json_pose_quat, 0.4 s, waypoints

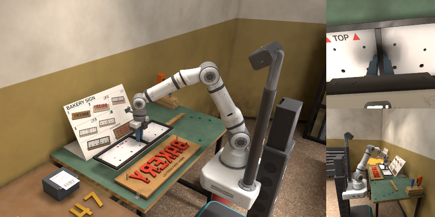R 497 303 895, -2 0 -100, 2 -100 0, 12. Base. Camera -340 1349 1762, 49 -74 -45, -82 -58 6
{"arm": {"position": [0.497, 0.303, 0.895], "rotation": [0.002, -1.000, -0.012, 0.011], "gripper": 0.012}, "base": [0.000, 0.000, 0.000]}

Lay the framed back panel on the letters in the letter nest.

{"arm": {"position": [0.366, 0.304, 0.906], "rotation": [0.003, -1.000, -0.012, -0.002], "gripper": 0.000}}
